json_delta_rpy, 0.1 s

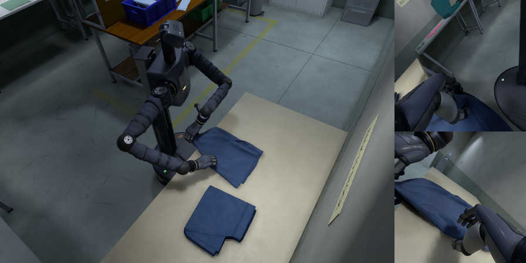R 373 -392 851, 24 29 -93, 59 71 37, 39, tips 15 20 124, 21 74 125, 4 74 125, -13 74 122, -27 77 109. L 213 -200 825, 0 0 -100, 70 71 0, 41, tips 14 -19 124, 21 -75 125, 4 -75 125, -13 -75 122, -28 -77 109. Base. Camera 622 -1170 2147, -23 59 -77, 96 28 -7

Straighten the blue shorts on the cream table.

{"right": {"position": {"x": -1.2, "y": -0.9, "z": 8.5}, "grip": 0.44, "thumb": {"thumb_x": -0.1, "thumb_y": -1.4, "thumb_z": 0.0}, "middle": {"middle_x": 0.0, "middle_y": 1.6, "middle_z": 0.0}, "little": {"little_x": 0.0, "little_y": 1.5, "little_z": 0.0}}, "left": {"position": {"x": -1.4, "y": -0.5, "z": 10.0}, "grip": 0.46, "middle": {"middle_x": -0.1, "middle_y": 0.6, "middle_z": 1.0}}}
